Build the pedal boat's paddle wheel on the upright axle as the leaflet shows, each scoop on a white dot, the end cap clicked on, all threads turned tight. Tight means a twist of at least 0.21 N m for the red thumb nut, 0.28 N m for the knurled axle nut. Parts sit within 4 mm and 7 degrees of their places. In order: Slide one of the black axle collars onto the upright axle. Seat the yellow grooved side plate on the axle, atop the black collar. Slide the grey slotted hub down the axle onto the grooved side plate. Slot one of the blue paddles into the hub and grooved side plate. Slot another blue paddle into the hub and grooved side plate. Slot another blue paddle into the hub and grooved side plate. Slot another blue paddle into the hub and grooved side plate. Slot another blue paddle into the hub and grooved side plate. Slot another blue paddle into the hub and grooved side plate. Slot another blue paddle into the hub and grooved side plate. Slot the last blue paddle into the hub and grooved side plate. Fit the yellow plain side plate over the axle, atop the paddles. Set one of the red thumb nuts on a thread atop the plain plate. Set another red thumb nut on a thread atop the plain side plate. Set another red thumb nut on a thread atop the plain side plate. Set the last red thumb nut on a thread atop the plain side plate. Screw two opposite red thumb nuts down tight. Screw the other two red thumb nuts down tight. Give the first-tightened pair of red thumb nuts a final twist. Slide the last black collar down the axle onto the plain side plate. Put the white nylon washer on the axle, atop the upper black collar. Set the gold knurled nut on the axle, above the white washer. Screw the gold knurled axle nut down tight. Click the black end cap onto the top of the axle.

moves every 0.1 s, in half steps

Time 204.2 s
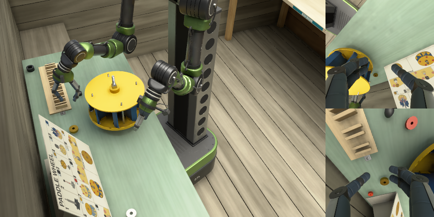C545 R387783542503598481598500518042t500470646i512529647m488529647e447762624 L474757484468594511466500406051t500535645i512466646m488467647e526764550

R479520371512466503500 L501500502
R479518371511466504500
R481518370511466506500
R479518371511466506500
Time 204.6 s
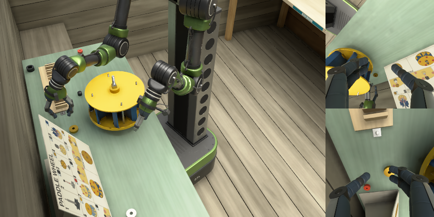C545 R383786520504599490593500537042t500470646i512529647m488529647e439755607 L474757484468594511466500406051t500535645i512466646m488467647e527764550

R481520370512466507500
R479522371511466508500
R481524374511466508500
R484530395508472507500
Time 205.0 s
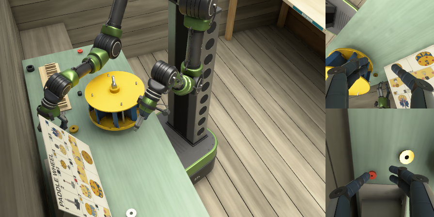C545 R380790501502600497585499552042t500470646i512529647m488529647e433743589 L474757484468594511466500406051t500535645i512466646m488467647e527764550

R489534421504478505500
R493528457
R496514482499494503500
hold
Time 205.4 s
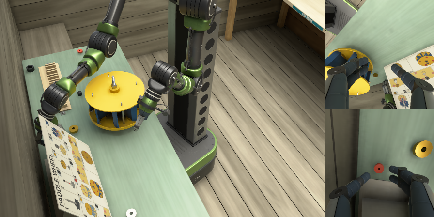C545 R379795490500600500580500560042t500470646i512529647m488529647e430733579 L474757484468594511466500406051t500535645i512466646m488467647e527764550

hold
hold
hold
R496514502
R495528503
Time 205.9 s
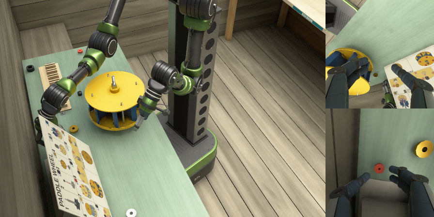C545 R379795490500600500580500560042t500470646i512529647m488529647e430733579 L474757484468594511466500406051t500535645i512466646m488467647e527764550

R495542503
R497542504i500499500m500499500
R499534503t500504499i500497499m500497499
R501522502t500502500i500498500m500498500
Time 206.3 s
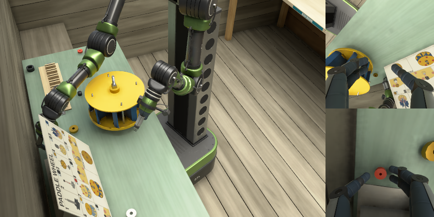C545 R378802490500600500580500560040t500470645i512528647m488528647e429732578 L474757484468594511466500406051t500535645i512466646m488467647e527764550

R501512502t500504499i500497499m500497499
Rt500500501i500500501m500500501
Ri500501500
Rt500503500i500497500m500497500
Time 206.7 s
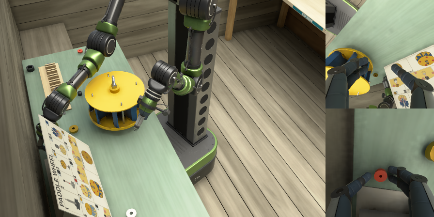C545 R378804490500600500580500560037t500472646i512527647m488527647e429731578 L474757484468594511466500406051t500535645i512466646m488467647e527764550

Rt500512500i500488500m500488500
Rt500505498i500496499m500496499
Rt500511496i500491497m500491497
Rt500517493i500486495m500486495
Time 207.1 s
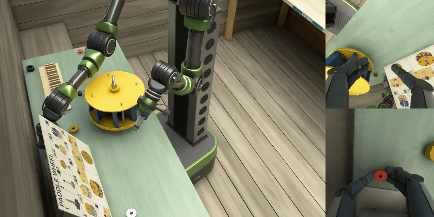C545 R378804490500600500580500560022t500480644i512520646m488519646e429731578 L474757484468594511466500406051t500535645i512466646m488467647e527764550

Rt500518493i500485495m500485495
Rt500516494
hold
hold
R502468514
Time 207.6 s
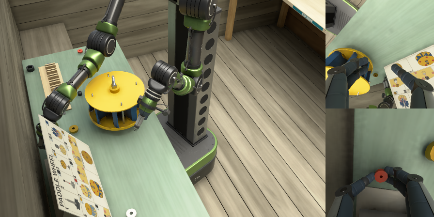C545 R378804490500600500580500560018t500483643i512518645m488518645e429731578 L474757484468594511466500406051t500535645i512466646m488467647e527764550

R506436528499502498500
R516410552
R524402570
R528402584500502500500
